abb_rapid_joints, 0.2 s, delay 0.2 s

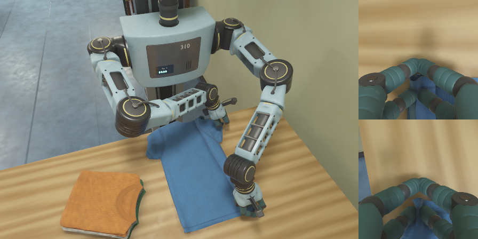R joints 85 -4 -107 110 -121 55 -43, 262 186 843, 10 46 -88, 98 -22 0, 0, tips 19 -4 131, 19 5 133, -19 7 132, -19 -8 133. L joints 93 11 -116 65 -106 69 -31, 631 122 842, 38 27 -89, 0 -96 -29, 0, tips 19 4 131, 19 -5 133, -19 -8 129, -19 7 128. Torso joints 660. Base. Camera 711 -173 1567, -57 19 -80, 30 95 1
T_ROB_R: MoveAbsJ [85.2,-3.6,-107.2,110.2,-121.4,55.1,-42.6], vmax, fine, tool0;
T_ROB_R: g_MoveTo 0.0;
T_ROB_R: Set_thumb [18.6,-3.6,131.2];
T_ROB_R: Set_index [18.6,5.3,132.8];
T_ROB_R: Set_middle [-18.6,7.4,132.5];
T_ROB_R: Set_ring [-18.6,-8.2,132.6];
T_ROB_L: MoveAbsJ [92.6,11.1,-116.4,65.2,-106.0,68.9,-31.1], vmax, fine, tool0;
T_ROB_L: g_MoveTo 0.0;
T_ROB_L: Set_thumb [18.7,4.3,131.0];
T_ROB_L: Set_index [18.6,-4.6,132.6];
T_ROB_L: Set_middle [-18.6,-8.5,128.6];
T_ROB_L: Set_ring [-18.6,7.0,128.1];
Set_torso [660.1];
Set_base [0.0,0.0,0.0];

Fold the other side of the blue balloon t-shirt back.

T_ROB_R: MoveAbsJ [88.7,-4.7,-102.3,109.8,-113.5,56.4,-49.4], vmax, fine, tool0;
T_ROB_R: Set_thumb [18.6,24.5,111.9];
T_ROB_R: Set_index [18.6,-36.7,97.8];
T_ROB_R: Set_middle [-18.6,-34.3,98.5];
T_ROB_R: Set_ring [-18.6,34.4,98.7];
T_ROB_L: MoveAbsJ [94.5,19.8,-114.2,71.8,-104.1,65.2,-32.9], vmax, fine, tool0;
T_ROB_L: Set_thumb [18.7,-23.1,112.2];
T_ROB_L: Set_index [18.6,36.0,97.9];
T_ROB_L: Set_middle [-18.6,24.0,105.4];
T_ROB_L: Set_ring [-18.6,-23.9,106.1];
Set_base [0.2,0.0,0.0];
